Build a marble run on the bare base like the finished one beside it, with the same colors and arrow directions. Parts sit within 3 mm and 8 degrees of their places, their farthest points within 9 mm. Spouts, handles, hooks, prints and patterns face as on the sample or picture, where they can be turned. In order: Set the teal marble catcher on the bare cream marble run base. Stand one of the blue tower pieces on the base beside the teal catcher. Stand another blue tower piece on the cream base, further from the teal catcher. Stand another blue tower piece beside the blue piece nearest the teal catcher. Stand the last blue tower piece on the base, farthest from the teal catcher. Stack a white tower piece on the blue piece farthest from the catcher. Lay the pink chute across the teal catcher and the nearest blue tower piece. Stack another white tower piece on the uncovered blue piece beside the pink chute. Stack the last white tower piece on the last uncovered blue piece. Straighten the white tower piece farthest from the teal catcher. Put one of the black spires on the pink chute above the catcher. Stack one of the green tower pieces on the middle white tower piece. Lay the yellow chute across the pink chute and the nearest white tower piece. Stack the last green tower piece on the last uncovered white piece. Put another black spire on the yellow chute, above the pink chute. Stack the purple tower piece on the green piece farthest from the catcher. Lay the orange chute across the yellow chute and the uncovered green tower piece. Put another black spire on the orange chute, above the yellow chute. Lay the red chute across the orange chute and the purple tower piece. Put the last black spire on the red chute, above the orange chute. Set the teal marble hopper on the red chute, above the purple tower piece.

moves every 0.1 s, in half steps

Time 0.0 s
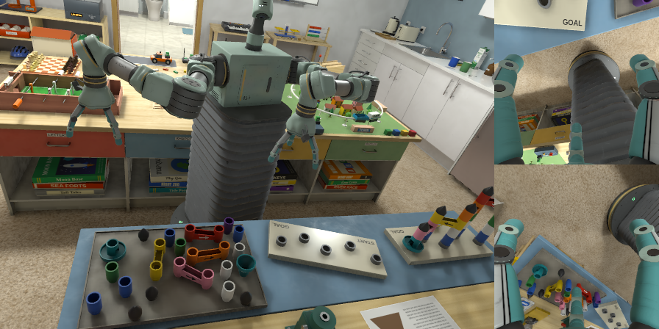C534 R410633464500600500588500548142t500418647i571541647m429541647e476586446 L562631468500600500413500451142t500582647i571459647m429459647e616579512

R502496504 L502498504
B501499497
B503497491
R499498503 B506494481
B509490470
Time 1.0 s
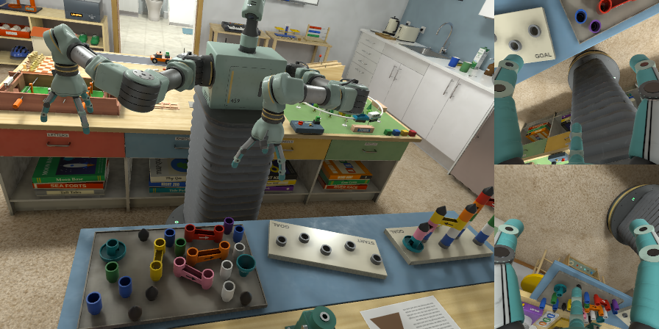C534 R382633478500600500596500527142t500418647i571541647m429541647e446586445 L531631447500600501404500472142t500582647i571459647m429459647e596579482

B522474423
B523471419
B523470416
B524470414
B524470412
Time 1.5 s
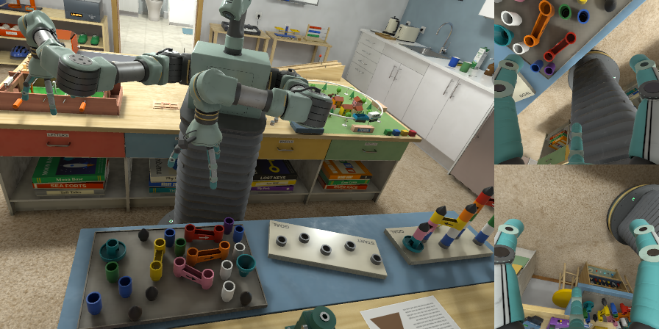C534 R353633505500600501600500498142t500418647i571541647m429541647e405586454 L486631432500600501400500501142t500582647i571459647m429459647e560579447

B525469413
B524470415
B523471418
B522473421
B521474427
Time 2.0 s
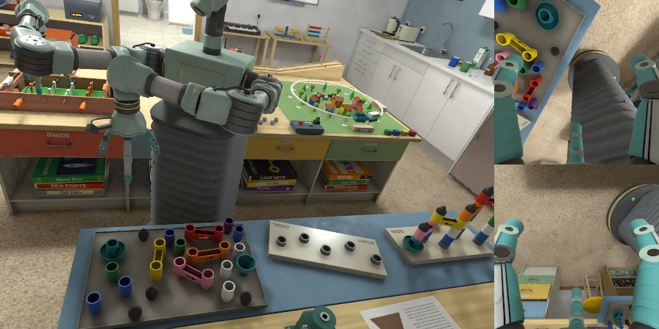C534 R332633538500600500595500469142t500418647i571541647m429541647e367586476 L439631430500600501405500530142t500582647i571459647m429459647e513579423

B519477433
B517480440
B515483448
B513485457
B510488467
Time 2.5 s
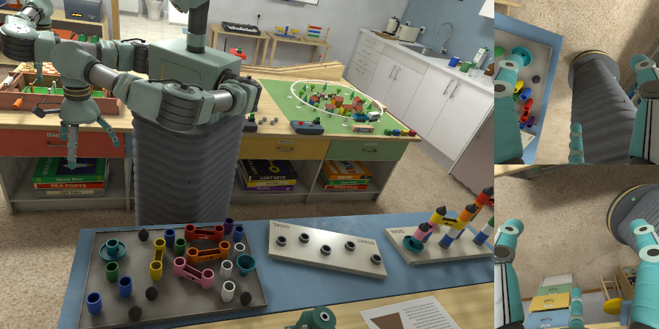C534 R324633563500600500588500452142t500418647i571541647m429541647e345585496 L409631436500600500412500547142t500582647i571459647m429459647e478579415

B507492477
B504496487
hold
hold
hold
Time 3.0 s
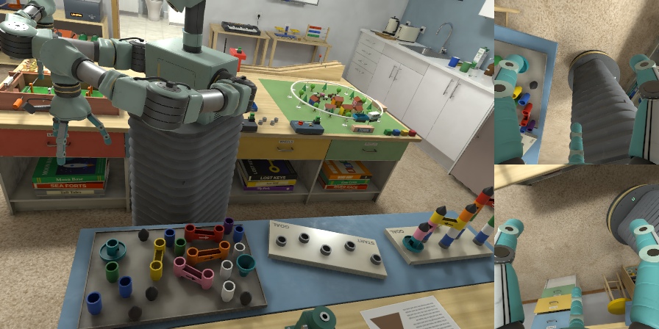C534 R324633567500600500586500449142t500418647i571541647m429541647e341585501 L404631438500600500413500550142t500582647i571459647m429459647e470579414

hold
hold
hold
hold
hold
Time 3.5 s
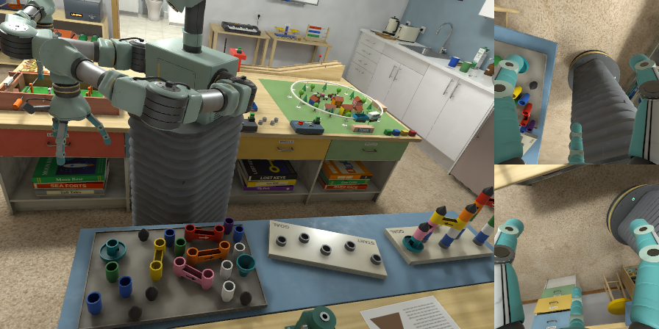C534 R323633567500600501586500449142t500418647i571541647m429541647e341586501 L404631438500600500413500550142t500582647i571459647m429459647e470579414

R504496500 L512506493t500497500i497502500m503502500
L521516482500502500500t500488500i490506500m510506500
L530530469t500488500i490506500m510506500
L538536461500504500500t500490500i490505500m510505500
L543544455500504500500t500494500i490505500m510505500
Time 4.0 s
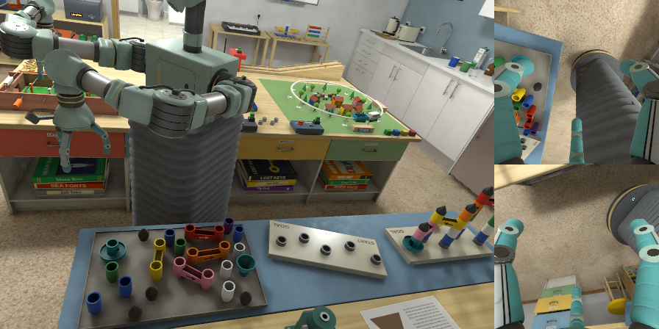C534 R323633567500600501586500449142t500418647i571541647m429541647e341586501 L408636433501600500414500551120t500568647i559466647m441466647e474582411

L549550448500506500500t500495500i490506500m510506500
L556556443500508500500t500495500i491506500m509506500
L558560439498508501500t500494500i491506500m509506500
L559564437500510500500t500493500i490506500m510506500
L559562437500510500500t500492500i490505500m510505500
